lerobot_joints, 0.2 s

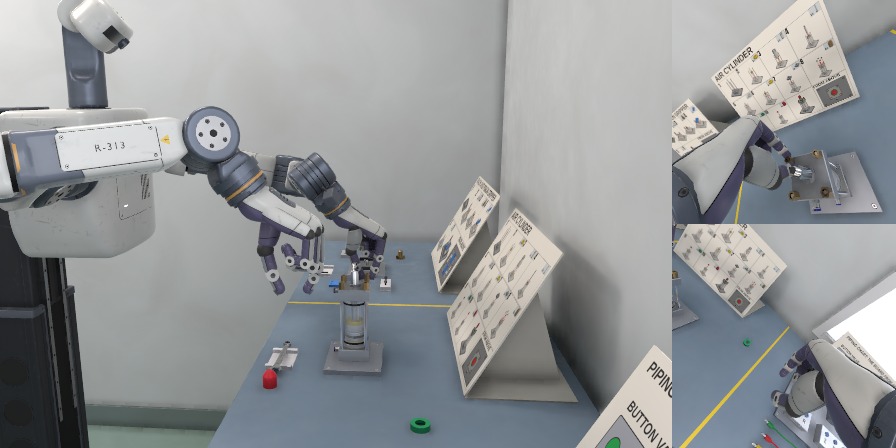R joints 129 83 -122 117 82 -61 26, 501 -370 273, 0 0 -100, 98 17 0, 12, tips 15 28 124, 16 66 126, 7 44 74, -10 40 66, -22 39 60. L joints 75 19 -79 98 39 -97 87, 585 23 175, 0 0 -100, -96 -26 0, 0, tips 15 -35 124, 16 -55 126, 7 -45 62, -10 -43 56, -22 -42 51. Torso joints 710. Base. Camera 629 -1146 517, -9 98 -20, 100 9 -1
{"right_j1.pos": 129.4, "right_j2.pos": 82.8, "right_j3.pos": -121.7, "right_j4.pos": 116.8, "right_j5.pos": 82.1, "right_j6.pos": -60.8, "right_j7.pos": 26.3, "right_grip.pos": 12, "right_thumb_x.pos": 15.1, "right_thumb_y.pos": 27.8, "right_thumb_z.pos": 124.2, "right_index_x.pos": 15.5, "right_index_y.pos": 65.9, "right_index_z.pos": 125.6, "right_middle_x.pos": 6.5, "right_middle_y.pos": 43.6, "right_middle_z.pos": 73.8, "right_ring_x.pos": -10.3, "right_ring_y.pos": 40.3, "right_ring_z.pos": 65.6, "right_little_x.pos": -21.5, "right_little_y.pos": 39.0, "right_little_z.pos": 59.7, "left_j1.pos": 75.4, "left_j2.pos": 18.7, "left_j3.pos": -79.2, "left_j4.pos": 98.0, "left_j5.pos": 39.4, "left_j6.pos": -97.4, "left_j7.pos": 87.4, "left_grip.pos": 0, "left_thumb_x.pos": 14.9, "left_thumb_y.pos": -34.6, "left_thumb_z.pos": 123.7, "left_index_x.pos": 16.1, "left_index_y.pos": -54.6, "left_index_z.pos": 126.1, "left_middle_x.pos": 6.7, "left_middle_y.pos": -44.8, "left_middle_z.pos": 62.5, "left_ring_x.pos": -9.7, "left_ring_y.pos": -43.2, "left_ring_z.pos": 55.7, "left_little_x.pos": -22.1, "left_little_y.pos": -42.1, "left_little_z.pos": 50.9, "t1.pos": 710.3, "forward.pos": 0.0, "left.pos": 0.0, "turn_left.pos": 0.0}

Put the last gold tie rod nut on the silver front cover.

{"right_j1.pos": 129.4, "right_j2.pos": 83.0, "right_j3.pos": -121.7, "right_j4.pos": 116.9, "right_j5.pos": 82.0, "right_j6.pos": -60.8, "right_j7.pos": 26.4, "right_grip.pos": 12, "right_thumb_x.pos": 15.0, "right_thumb_y.pos": 27.7, "right_thumb_z.pos": 124.2, "right_index_x.pos": 15.4, "right_index_y.pos": 65.8, "right_index_z.pos": 125.5, "right_middle_x.pos": 6.5, "right_middle_y.pos": 43.1, "right_middle_z.pos": 73.3, "right_ring_x.pos": -10.3, "right_ring_y.pos": 40.3, "right_ring_z.pos": 65.7, "right_little_x.pos": -21.2, "right_little_y.pos": 39.0, "right_little_z.pos": 59.7, "left_j1.pos": 75.3, "left_j2.pos": 24.5, "left_j3.pos": -79.1, "left_j4.pos": 101.5, "left_j5.pos": 42.8, "left_j6.pos": -84.0, "left_j7.pos": 70.4, "left_grip.pos": 0, "left_thumb_x.pos": 16.1, "left_thumb_y.pos": -44.6, "left_thumb_z.pos": 120.6, "left_index_x.pos": 18.3, "left_index_y.pos": -42.0, "left_index_z.pos": 121.2, "left_middle_x.pos": 6.7, "left_middle_y.pos": -44.9, "left_middle_z.pos": 62.4, "left_ring_x.pos": -9.8, "left_ring_y.pos": -42.5, "left_ring_z.pos": 55.9, "left_little_x.pos": -21.5, "left_little_y.pos": -41.3, "left_little_z.pos": 50.9, "t1.pos": 710.7, "forward.pos": 0.0, "left.pos": 0.0, "turn_left.pos": 0.0}
